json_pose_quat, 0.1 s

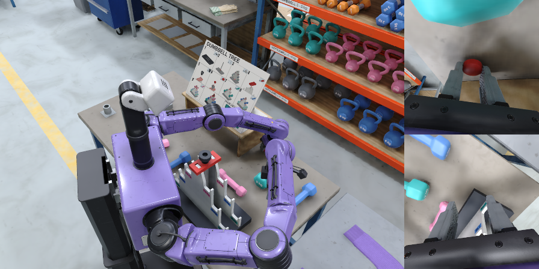R 474 -110 232, 0 0 -100, -45 -89 0, 50. L 666 265 25, -1 38 -93, -100 -3 0, 30. Base. Camera 37 -690 1181, 21 69 -70, 95 -30 -1
{"right": {"position": [0.474, -0.110, 0.232], "rotation": [0.001, -0.973, 0.229, 0.001], "gripper": 0.050}, "left": {"position": [0.666, 0.265, 0.025], "rotation": [0.134, -0.706, 0.682, 0.137], "gripper": 0.030}, "base": [0.000, 0.000, 0.000]}

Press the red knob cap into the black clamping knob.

{"left": {"position": [0.663, 0.262, 0.044], "gripper": 0.015}}
